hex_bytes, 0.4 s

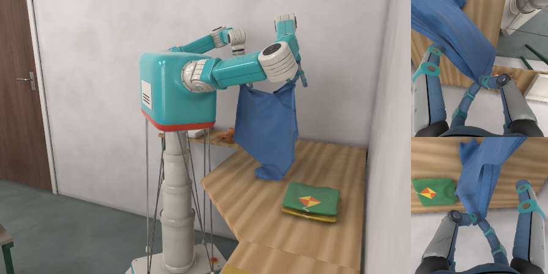R 331 156 1298, 21 97 13, 89 -24 38, 0, tips 0 -7 120, 76 0 122, 0 6 119, -76 0 122. L 174 202 1577, 16 98 6, -90 18 -39, 0, tips 0 7 120, 76 0 121, 0 -6 119, -75 0 122. Base. Camera 564, 0 28 96, 100 0 0

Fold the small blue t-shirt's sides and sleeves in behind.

80C986A1C7F77DC7AEFFF8008008008008008008008008008008008007CA6F99E382A81C7B1FFF800800800800800800800800800800800800800800800
